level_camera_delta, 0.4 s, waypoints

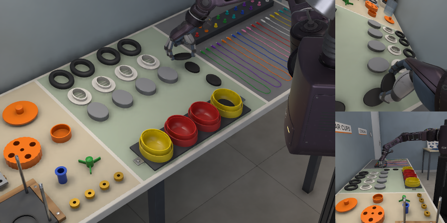R 39 1007 1382, 12 99 -11, -99 12 0, 54, tips 13 6 104, 20 71 105, 5 74 105, -9 35 51, -18 34 46. Base. Camera 1061, -1 67 74, 100 1 0

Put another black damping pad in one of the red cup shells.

R502485454509553504486t500505500i501499500m500496500r500500500l500500500 B500500500
